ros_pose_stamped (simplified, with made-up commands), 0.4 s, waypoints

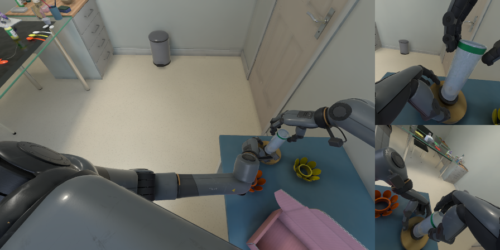R 567 -147 155, 0 -1 -100, 24 97 -1, 42, tips 16 17 124, 26 75 125, 6 76 125, -15 71 121. L 553 -122 28, 38 -61 -69, -81 -58 7, 43, tips 18 -5 124, 27 -84 125, 6 -45 67, -13 -42 59. Base. Head 25 55. Camera 111 31 699, 52 24 -82, 42 -91 0
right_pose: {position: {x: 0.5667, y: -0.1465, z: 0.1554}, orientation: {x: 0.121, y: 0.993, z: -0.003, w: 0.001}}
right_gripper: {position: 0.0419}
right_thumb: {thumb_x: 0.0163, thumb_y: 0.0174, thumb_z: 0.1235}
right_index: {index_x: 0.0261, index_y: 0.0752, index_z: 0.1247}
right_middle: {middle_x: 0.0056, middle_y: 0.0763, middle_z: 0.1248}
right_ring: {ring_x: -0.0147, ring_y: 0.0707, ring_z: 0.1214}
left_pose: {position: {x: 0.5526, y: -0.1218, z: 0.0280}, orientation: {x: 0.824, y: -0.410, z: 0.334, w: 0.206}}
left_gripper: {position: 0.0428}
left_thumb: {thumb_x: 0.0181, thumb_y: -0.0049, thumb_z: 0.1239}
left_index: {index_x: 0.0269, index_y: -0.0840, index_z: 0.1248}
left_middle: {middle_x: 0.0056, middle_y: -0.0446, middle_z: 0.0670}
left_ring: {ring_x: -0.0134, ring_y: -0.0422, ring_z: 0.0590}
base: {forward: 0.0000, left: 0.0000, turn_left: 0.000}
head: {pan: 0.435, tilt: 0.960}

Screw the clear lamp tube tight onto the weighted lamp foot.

right_pose: {position: {x: 0.5692, y: -0.1467, z: 0.1536}, orientation: {x: -0.257, y: 0.966, z: 0.000, w: -0.002}}
right_gripper: {position: 0.0523}
right_thumb: {thumb_x: 0.0170, thumb_y: 0.0133, thumb_z: 0.1235}
right_index: {index_x: 0.0270, index_y: 0.0808, index_z: 0.1247}
right_middle: {middle_x: 0.0056, middle_y: 0.0811, middle_z: 0.1248}
right_ring: {ring_x: -0.0155, ring_y: 0.0810, ring_z: 0.1213}
left_pose: {position: {x: 0.5527, y: -0.1185, z: 0.0137}, orientation: {x: 0.834, y: -0.402, z: 0.319, w: 0.204}}
left_gripper: {position: 0.0269}
left_thumb: {thumb_x: 0.0167, thumb_y: -0.0117, thumb_z: 0.1240}
left_index: {index_x: 0.0260, index_y: -0.0781, index_z: 0.1248}
left_middle: {middle_x: 0.0056, middle_y: -0.0436, middle_z: 0.0669}
left_ring: {ring_x: -0.0133, ring_y: -0.0422, ring_z: 0.0589}
